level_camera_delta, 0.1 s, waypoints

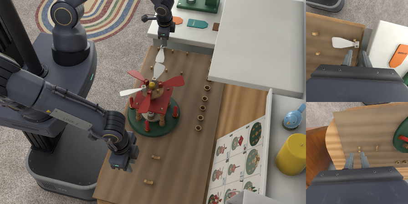R -99 950 443, 13 99 -4, 26 0 97, 20. L 30 1035 1106, 3 99 12, 17 -12 98, 29. Base. Camera 1106, -2 81 59, 100 3 0

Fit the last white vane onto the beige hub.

R500500500 L497512499 B500499499
